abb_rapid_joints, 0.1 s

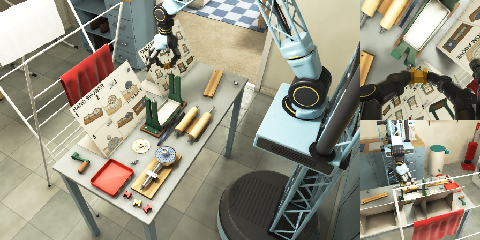R joints 0 31 -3 101 3 47 -39, 733 -26 277, 2 1 -100, 82 57 2, 24, tips 0 -27 175, 30 95 176, 0 20 178, -30 95 176. Torso joints 584. Camera 64 1009 1160, 34 -60 -73, -87 -49 0
MoveAbsJ [0.4,31.2,-2.9,100.6,3.2,47.2,-39.5], vmax, fine, tool0;
g_MoveTo 24.2;
Set_thumb [0.0,-27.1,175.3];
Set_index [30.3,95.0,176.3];
Set_middle [0.0,20.4,177.7];
Set_ring [-30.3,94.8,175.9];
Set_torso [583.7];

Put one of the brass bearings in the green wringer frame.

MoveAbsJ [2.7,30.8,-0.3,101.4,2.1,47.2,-47.9], vmax, fine, tool0;
g_MoveTo 9.3;
Set_thumb [0.0,-17.6,172.4];
Set_index [30.3,94.9,176.4];
Set_middle [0.0,7.3,172.5];
Set_ring [-30.3,94.9,175.8];
